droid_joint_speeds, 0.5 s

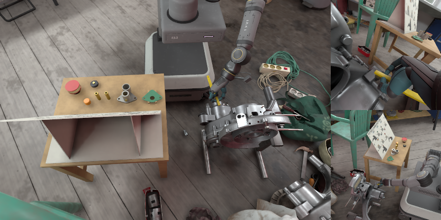R joints -90 82 -53 109 39 24 112, 442 136 361, 39 10 -92, 25 -97 0, 1, tips 16 29 90, 16 46 92, 6 38 52. Torso joints 179. Base. Camera 881 -108 1099, -48 1 -88, 4 100 -1

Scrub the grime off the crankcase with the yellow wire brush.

[0.01, 0.63, -0.15, -0.84, -0.04, 0.70, 0.71, 1.00, 0.000, 0.000, 0.000, 0.000, 0.000, 0.000, 0.000, 0.000, 0.000, 0.000, 0.000, 0.000, 0.000]
